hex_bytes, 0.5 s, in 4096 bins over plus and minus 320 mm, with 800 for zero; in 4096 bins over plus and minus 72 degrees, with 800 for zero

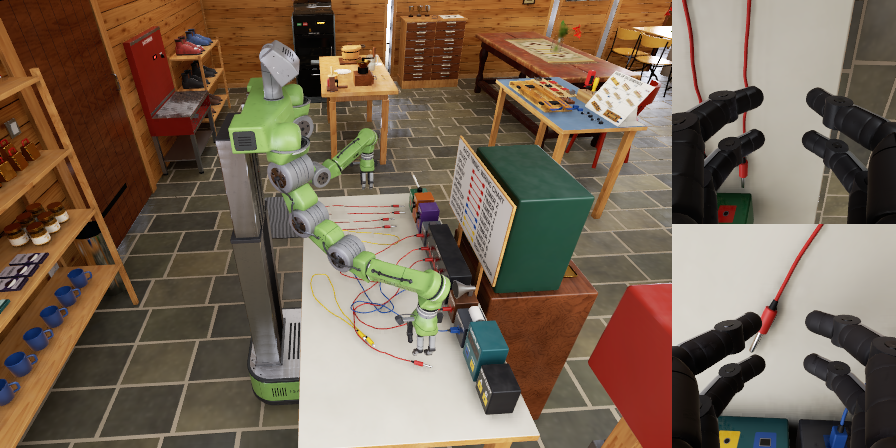R 231 1044 820, -7 100 0, -14 -1 99, 30, tips 18 -23 146, 18 23 146, -18 23 146, -18 -23 146. L 127 1015 1782, 0 100 0, -5 0 100, 30, tips 18 23 147, 18 -23 147, -18 -23 147, -18 23 147. Base. Camera 1918, -1 57 82, 100 3 0

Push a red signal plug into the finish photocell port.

81C785889800800800C198008008008008008008008008008008008008007FE7FF800800800C2D800800800800800800800800800800800800800800800
